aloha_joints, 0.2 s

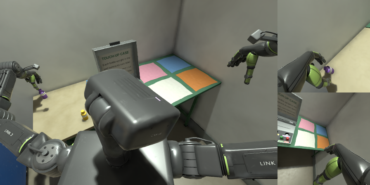R joints 24 117 20 92 116 -94 10, 315 -449 1197, 0 0 -100, 100 0 0, 96, tips 15 -12 123, 21 106 124, 4 106 125, -13 107 122, -28 104 102. L joints 97 69 -81 54 80 -67 6, 545 620 943, 0 -1 -100, -94 -34 1, 55, tips 15 -12 124, 24 -82 126, 6 -82 125, -10 -41 66, -21 -39 60. Torso joints 293. Base. Camera -129 -58 1497, 73 1 -68, 1 -100 -1
[1.698, 1.199, -1.421, 0.951, 1.399, -1.178, 0.096, 0.57, 0.015, -0.012, 0.124, 0.024, -0.082, 0.126, 0.006, -0.082, 0.125, -0.010, -0.041, 0.066, -0.021, -0.039, 0.060, 0.422, 2.038, 0.344, 1.601, 2.030, -1.642, 0.181, 1.00, 0.015, -0.012, 0.123, 0.021, 0.106, 0.124, 0.004, 0.106, 0.125, -0.013, 0.107, 0.122, -0.028, 0.104, 0.102, 0.293, 0.000, 0.000, 0.000]

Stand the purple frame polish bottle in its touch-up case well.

[1.679, 1.149, -1.412, 0.822, 1.418, -1.145, 0.017, 0.58, 0.015, -0.011, 0.124, 0.024, -0.081, 0.126, 0.006, -0.082, 0.125, -0.010, -0.041, 0.066, -0.021, -0.039, 0.060, 0.421, 2.039, 0.345, 1.600, 2.031, -1.642, 0.180, 1.00, 0.015, -0.012, 0.123, 0.021, 0.106, 0.124, 0.004, 0.106, 0.125, -0.013, 0.107, 0.122, -0.028, 0.104, 0.102, 0.293, 0.000, 0.000, 0.000]
